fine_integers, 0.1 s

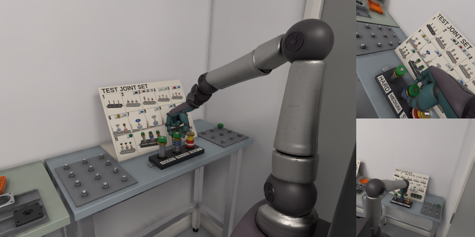R 504 -90 87, -1 0 -100, 97 25 -1, 23, tips 15 20 125, 15 73 125, 6 44 74, -10 40 66, -21 39 60. Base. Camera -28 547 428, 61 -73 -32, -76 -64 3
50420,-9022,8662,-19204,-24785,98,2323,1509,2023,12468,1537,7308,12543,624,4384,7396,-981,4010,6597,-2100,3935,5978,0,0,0

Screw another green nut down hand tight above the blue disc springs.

50519,-9194,8644,-19236,-24809,86,2326,1504,2015,12467,1524,7345,12587,619,4385,7407,-985,4003,6584,-2161,3944,5936,-5,-18,2
